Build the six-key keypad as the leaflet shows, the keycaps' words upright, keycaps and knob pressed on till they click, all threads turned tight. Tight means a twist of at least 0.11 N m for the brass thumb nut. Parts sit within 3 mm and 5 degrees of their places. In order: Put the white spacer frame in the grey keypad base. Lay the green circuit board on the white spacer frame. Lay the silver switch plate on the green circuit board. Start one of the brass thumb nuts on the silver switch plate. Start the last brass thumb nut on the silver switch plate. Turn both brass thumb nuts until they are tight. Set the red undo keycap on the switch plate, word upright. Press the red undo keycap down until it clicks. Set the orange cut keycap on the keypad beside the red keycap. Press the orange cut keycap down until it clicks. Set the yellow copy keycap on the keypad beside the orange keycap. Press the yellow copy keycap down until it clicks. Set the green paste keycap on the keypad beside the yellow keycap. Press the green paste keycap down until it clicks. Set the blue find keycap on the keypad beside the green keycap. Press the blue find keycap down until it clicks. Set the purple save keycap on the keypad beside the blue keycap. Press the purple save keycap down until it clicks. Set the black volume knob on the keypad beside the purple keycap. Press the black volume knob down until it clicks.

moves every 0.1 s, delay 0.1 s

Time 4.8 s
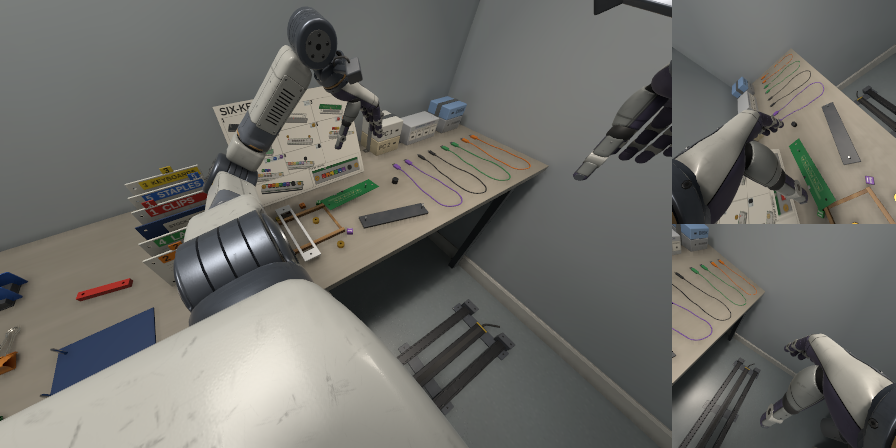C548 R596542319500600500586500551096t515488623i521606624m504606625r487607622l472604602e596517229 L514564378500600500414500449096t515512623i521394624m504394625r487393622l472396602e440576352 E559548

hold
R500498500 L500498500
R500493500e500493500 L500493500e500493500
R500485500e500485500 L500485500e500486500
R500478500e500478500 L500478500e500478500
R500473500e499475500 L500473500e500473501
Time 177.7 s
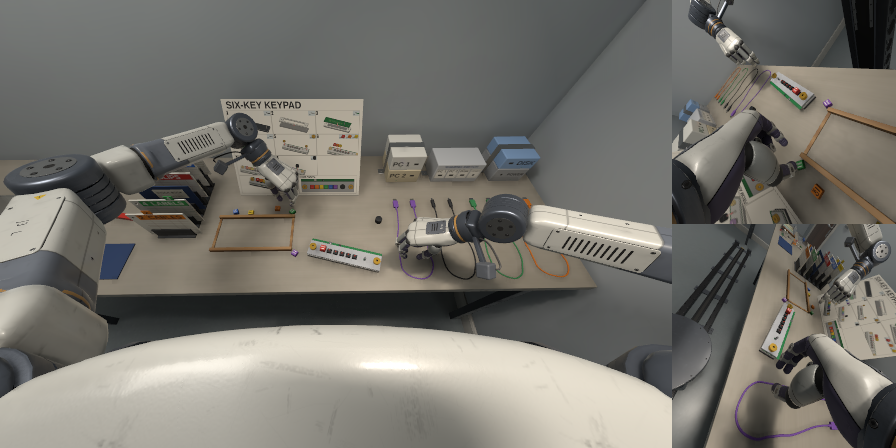C558 R550631309500600500405500530022t515529624i524565625m506566625r490540566l479539559e637557260 L458636358500600499405501532016t515474624i515432626m506456574r490460566l479461559e395566304 E500558

L475524523501469501500
L485515515501480501500
L494507507501491500500
hold
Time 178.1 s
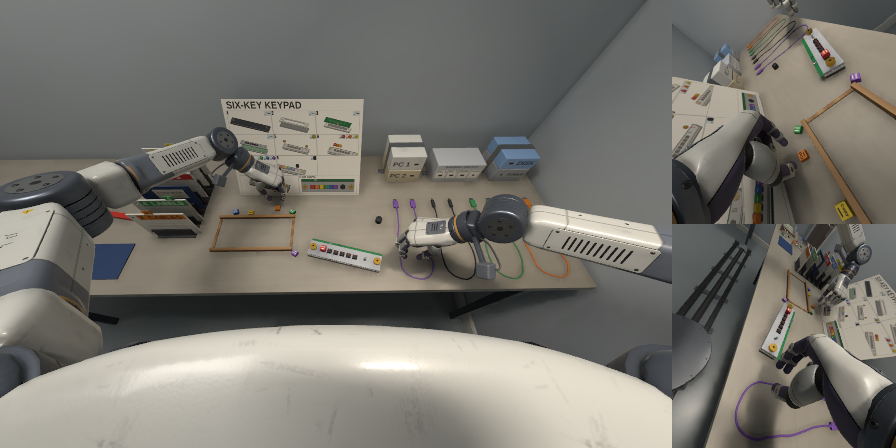C558 R550631309500600500405500530022t515529624i524565625m506566625r490540566l479539559e637557260 L450642365500600499400500500016t515474624i515432626m506456574r490460566l479461559e391569300 E500558

hold
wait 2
L500502498
L500505496
L500510493
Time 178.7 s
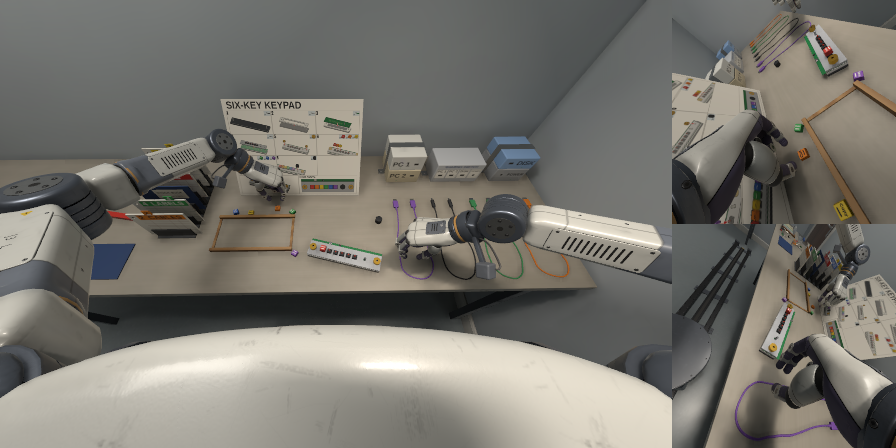C558 R550631309500600500405500530022t515529624i524565625m506566625r490540566l479539559e637557260 L450643365500600500400500500016t515474624i515432626m506456574r490460566l479461559e391569300 E500558

L500513492500500501500
L500515494
L500515497
L500512499500501500500
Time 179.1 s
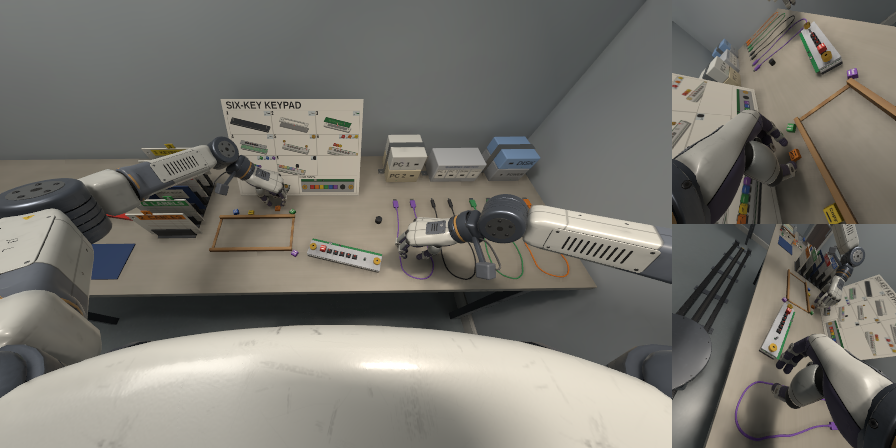C558 R550631309500600500405500530022t515529624i524565625m506566625r490540566l479539559e637557260 L450648362500600500400500500016t515474624i515432626m506456574r490460566l479461559e391572299 E500558

L500508500
hold
hold
hold
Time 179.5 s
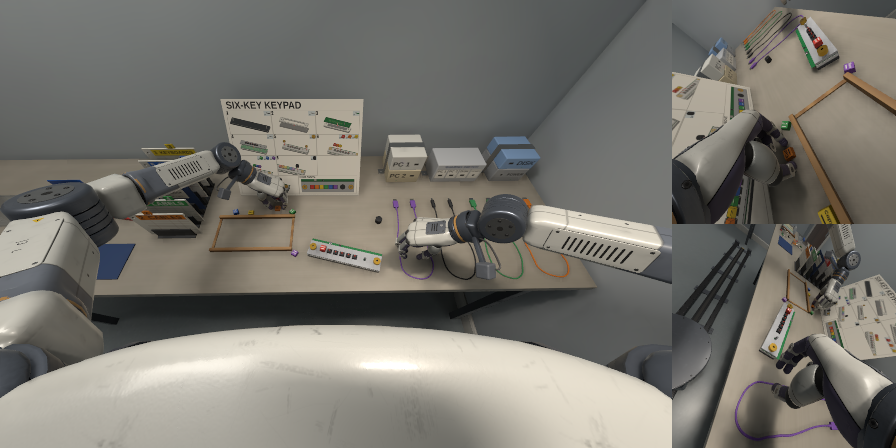C558 R550631309500600500405500530022t515529624i524565625m506566625r490540566l479539559e637557260 L450650362500600500400500501015t515474624i515432626m506456574r490460566l479461559e391573299 E500558

hold
Lt500494500i500506500
Lt500489500
Lt500495500i501507500
Lt500495500i501507500
Lt501497499i501507498
